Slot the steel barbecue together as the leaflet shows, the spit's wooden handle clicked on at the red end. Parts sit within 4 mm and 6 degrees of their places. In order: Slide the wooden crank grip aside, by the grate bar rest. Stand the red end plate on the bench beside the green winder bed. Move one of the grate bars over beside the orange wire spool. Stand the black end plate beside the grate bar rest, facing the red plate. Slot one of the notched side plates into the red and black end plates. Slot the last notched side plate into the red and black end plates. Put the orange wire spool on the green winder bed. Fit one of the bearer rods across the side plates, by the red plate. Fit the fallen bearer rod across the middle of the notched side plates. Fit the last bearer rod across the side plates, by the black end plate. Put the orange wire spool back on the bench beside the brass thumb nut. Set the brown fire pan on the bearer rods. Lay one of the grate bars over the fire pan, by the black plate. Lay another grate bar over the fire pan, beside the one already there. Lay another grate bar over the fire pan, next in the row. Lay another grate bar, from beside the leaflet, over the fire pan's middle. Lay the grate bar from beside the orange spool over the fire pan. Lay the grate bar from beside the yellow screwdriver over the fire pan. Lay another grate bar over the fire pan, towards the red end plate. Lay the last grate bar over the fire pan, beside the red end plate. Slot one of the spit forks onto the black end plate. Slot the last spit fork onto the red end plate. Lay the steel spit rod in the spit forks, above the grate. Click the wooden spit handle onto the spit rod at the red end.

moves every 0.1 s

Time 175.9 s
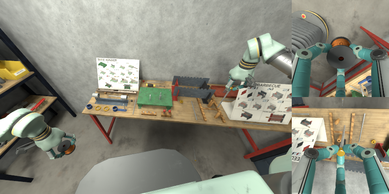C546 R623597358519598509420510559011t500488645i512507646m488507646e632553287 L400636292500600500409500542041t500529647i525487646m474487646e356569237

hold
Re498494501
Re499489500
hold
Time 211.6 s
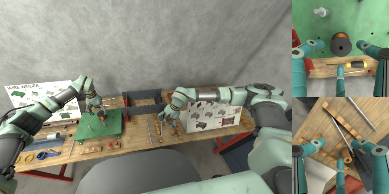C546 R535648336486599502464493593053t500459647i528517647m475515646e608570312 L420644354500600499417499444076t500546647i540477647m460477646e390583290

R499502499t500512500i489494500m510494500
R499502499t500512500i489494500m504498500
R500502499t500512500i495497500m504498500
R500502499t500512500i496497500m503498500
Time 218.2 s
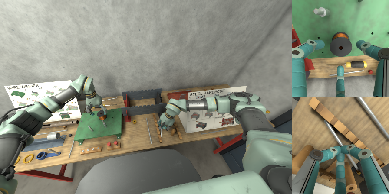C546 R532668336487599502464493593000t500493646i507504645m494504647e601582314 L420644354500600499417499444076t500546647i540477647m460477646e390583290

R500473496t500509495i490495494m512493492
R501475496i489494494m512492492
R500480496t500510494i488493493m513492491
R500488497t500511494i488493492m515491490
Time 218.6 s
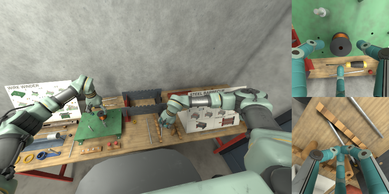C546 R532659335487599502464493593000t500494646i507504645m495504647e603577314 L420644354500600499417499444076t500546647i540477647m460477646e390583290

R500494498t500509495i490495494m512493492
Rt500502499i498499499m504498498
hold
Ri498499499
Rt500502498m504498497
R500503500t500499499i500501499m501500498
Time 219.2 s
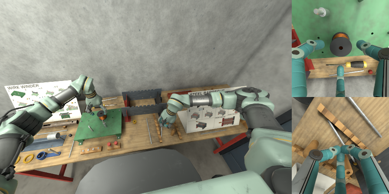C546 R532658335487599502464493593000t500493646i508504646m494504647e603576314 L420644354500600499417499444076t500546647i540477647m460477646e390583290

R501507501t500493500i505503501m494503500
R501510501t500489500i508505501m490506500
R501510502
R501510502500499501500
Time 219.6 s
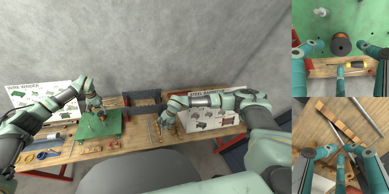C546 R532662336487599502464493593019t500482646i514509647m486509646e603578314 L420644354500600499417499444076t500546647i540477647m460477646e390583290

R501510502m498501500
R501511501t500500501
R500512501m500499500
R499514500
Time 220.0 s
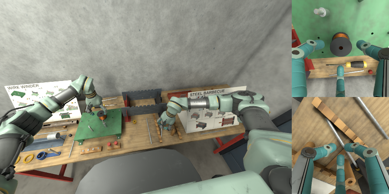C546 R532666337486599502464493593021t500482647i516509647m484509646e602580314 L420644354500600499417499444076t500546647i540477647m460477646e390583290

R498514500
R498514499
R498513499
R498510499
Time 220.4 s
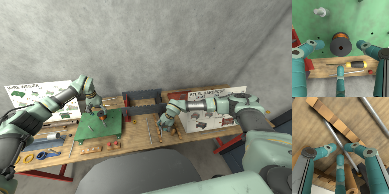C546 R532671337486599502464493593020t500482647i516509647m484509646e600583314 L420644354500600499417499444076t500546647i540477647m460477646e390583290

R499507499
R499505499
R500504499
hold
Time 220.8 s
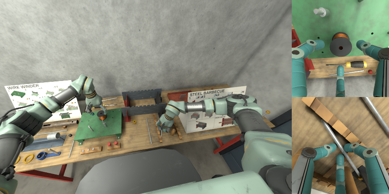C546 R531674337486599502464493593020t500482647i514509646m484509646e600585314 L420644354500600499417499444076t500546647i540477647m460477646e390583290

hold
hold
Rt500506499i497497500m504498500
hold
Rt500505500i497497500m504498500
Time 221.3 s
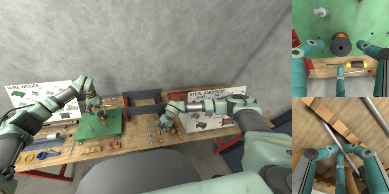C546 R531674337486599502464493593012t500487646i513507646m487507646e600585313 L420644354500600499417499444076t500546647i540477647m460477646e390583290

Rt500504500i496498500m504498500
Rt500504500i500501500m504498500
Rt500505500m504498500
Rt500505500m504497500
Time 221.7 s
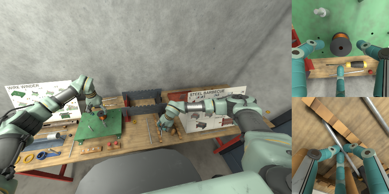C546 R531674337486599502464493593008t500491647i513508647m491505647e599585314 L420644354500600499417499444076t500546647i540477647m460477646e390583291

Rt500505500m505497500
Rt500505500m505497500
Rt500502499i497498499m502499499
R499500499t500505497i493495497m506497496
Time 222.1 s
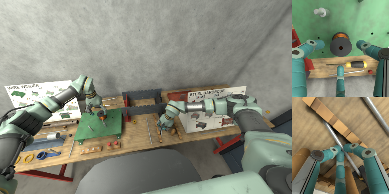C546 R531674337486599502464493593005t500493647i513508647m493504647e600585314 L420644354500600499417499444076t500546647i540477647m460477646e390583291

Rt500505496i492495496m507496495
Rt500507496i491494496m508495495
Ri492495496
Rt500506497m507496496
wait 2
R501499499500499500500
R502499499500498500500
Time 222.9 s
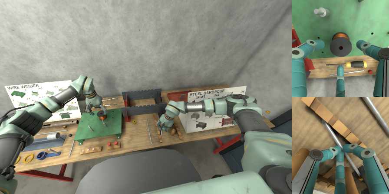C546 R531674337486599502463493593003t500493646i512507647m493504646e599585314 L420644354500600499417499444076t500546647i540477647m460477646e390583291

R504499499500496500500
R505499499500495500500
R506499499500494500500
R506499499500493500500
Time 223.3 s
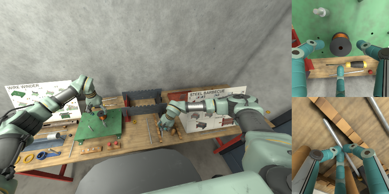C546 R533674337486599501458493591003t500493646i512507647m493504646e601584313 L420644354500600499417499444076t500546647i540477647m460477646e390583290

R507499499500493500500
R507499499500493500500
R506499499500494500500
R504499499500495499500
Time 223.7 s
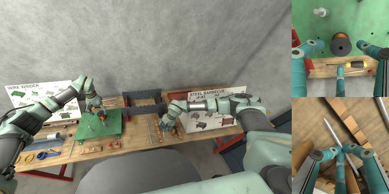C546 R535674337485599499451493587002t500494646i511507646m493504646e602583313 L420644354500600499417499444076t500546647i540477647m460477646e390583290

hold
R501500499
hold
hold
Rt500504498i494496497m506497497
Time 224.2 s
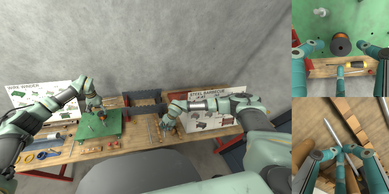C546 R536674337486599499449494586002t500494646i511507646m493504646e602583313 L420644354500600499417499444076t500546647i540477647m460477646e390583291

Rt500498499i498498498m500500498
Rt500491500i503501500m493504500
Rt500489500i504502500m491505500
Ri504502501m492505501
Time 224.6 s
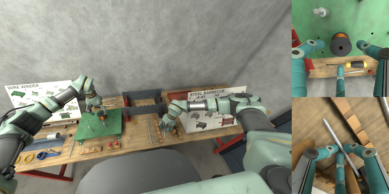C546 R536674337486599499449494586015t500485646i514508646m487507646e602583313 L420644354500600499417499444076t500546647i540477647m460477646e390583290

Ri503502501
Rt500497501
hold
R500496499i500499500m499501501
